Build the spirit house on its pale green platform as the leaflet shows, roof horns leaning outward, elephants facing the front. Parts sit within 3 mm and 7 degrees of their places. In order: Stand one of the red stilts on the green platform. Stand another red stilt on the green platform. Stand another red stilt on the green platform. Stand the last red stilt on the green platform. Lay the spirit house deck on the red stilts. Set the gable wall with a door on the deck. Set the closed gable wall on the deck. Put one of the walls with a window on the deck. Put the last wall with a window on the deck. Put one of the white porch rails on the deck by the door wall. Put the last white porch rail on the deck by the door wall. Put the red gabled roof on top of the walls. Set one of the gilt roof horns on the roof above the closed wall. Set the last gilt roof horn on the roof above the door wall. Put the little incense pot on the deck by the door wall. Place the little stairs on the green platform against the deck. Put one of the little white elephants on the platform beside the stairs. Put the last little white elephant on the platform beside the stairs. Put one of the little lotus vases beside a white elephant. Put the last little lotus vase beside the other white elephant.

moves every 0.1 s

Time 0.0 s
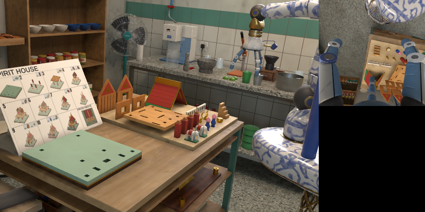C518 R613574644500600500422500437142t500418647i571541647m429541647e673505590

hold
B500501500
B500504501
B499509503
B499513504
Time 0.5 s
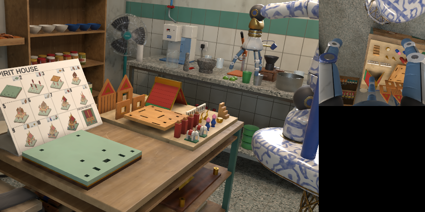C518 R611574643500600500422500437142t500418647i571541647m429541647e672505589

B499517505
B499522507
B498526508
B497530509
